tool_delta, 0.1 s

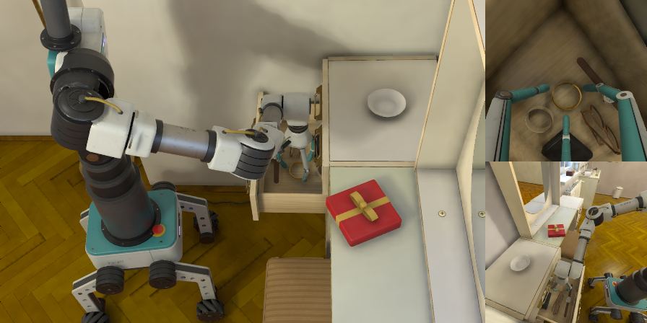R 41 1542 1151, 0 100 0, -27 0 96, 79, tips 0 -46 200, 40 23 200, -40 23 200. Camera 1566, -7 79 61, 100 9 0

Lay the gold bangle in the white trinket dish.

R499500512500499500500t500501500i500500500m500500500
